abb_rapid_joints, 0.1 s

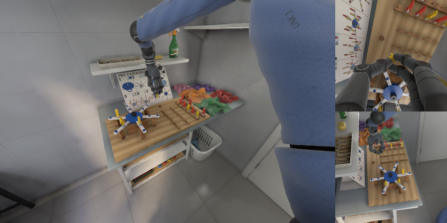R joints 132 9 -132 85 -68 42 -58, 842 -57 188, -1 -10 -100, -82 -56 6, 0, tips 0 -8 176, 15 14 179, -15 3 175. Torso joints 484. Base. Head -10 35. Camera 143 -18 517, 80 -14 -58, -17 -99 0
MoveAbsJ [132.1,9.1,-131.6,84.8,-68.0,42.4,-57.8], vmax, fine, tool0;
g_MoveTo 0.0;
Set_thumb [0.0,-8.2,175.5];
Set_index [15.2,14.2,178.6];
Set_middle [-15.2,2.9,174.5];
Set_torso [484.0];
Set_base [0.0,0.0,0.0];
Set_head [-9.8,34.9];

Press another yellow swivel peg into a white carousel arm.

MoveAbsJ [132.6,5.2,-129.9,85.6,-66.3,42.7,-64.2], vmax, fine, tool0;
Set_thumb [0.0,7.2,167.7];
Set_index [15.2,-4.7,170.6];
Set_middle [-15.2,-2.4,171.7];
Set_head [-9.7,35.0];
